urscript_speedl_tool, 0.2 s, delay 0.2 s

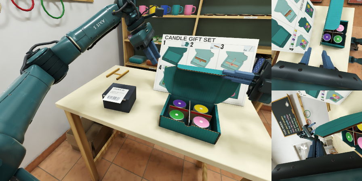R 280 165 356, -87 -1 49, -3 100 -4, 2. L 78 157 488, 55 84 1, -36 25 -90, 36. Base. Head 25 32. Camera 369, 0 53 85, 100 0 0

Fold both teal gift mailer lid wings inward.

speedl(in_tool([0.000, -0.005, -0.002, 0.00, 0.00, 0.00]), a=5) # right
rq_move(214) # right
speedl(in_tool([0.000, 0.000, 0.000, 0.00, 0.00, 0.00]), a=5) # left
rq_move(171) # left
set_base([0.000, 0.000, 0.00])
set_head([0.00, 0.00])
